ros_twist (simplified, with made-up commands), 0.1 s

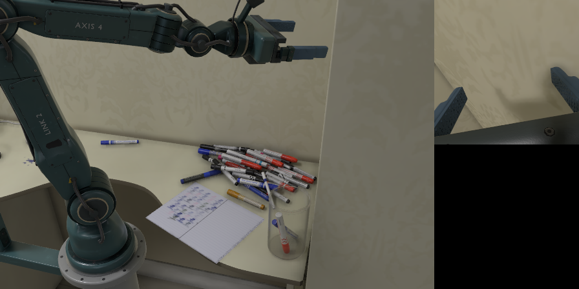R 276 -349 552, 61 -77 -18, -79 -61 -7, 110. Camera -571 -440 880, 79 25 -56, 28 -96 -3

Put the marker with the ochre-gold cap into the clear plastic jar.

twist: {linear: {x: -0.001, y: -0.001, z: 0.000}, angular: {x: 0.00, y: 0.00, z: 0.00}}
gripper: {position: 0.110}
